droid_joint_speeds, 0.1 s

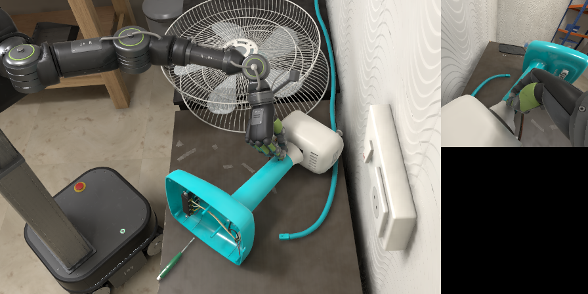R joints 83 22 -82 38 42 -68 124, 392 -658 103, 14 -48 -86, -94 -33 3, 4, tips 17 35 113, 19 61 112, 7 51 62, -12 48 55, -26 46 51. Torso joints 708. Camera -128 -1172 1102, 34 51 -79, 72 -69 -13

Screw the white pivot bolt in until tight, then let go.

[0.33, -0.50, 0.25, 1.18, 0.07, 0.88, -1.39, 0.95, 0.000, -0.030, 0.000, 0.000, 0.033, 0.001, 0.000, 0.000, 0.000, 0.000, 0.000, 0.000, 0.000, 0.000, 0.000, 0.000]
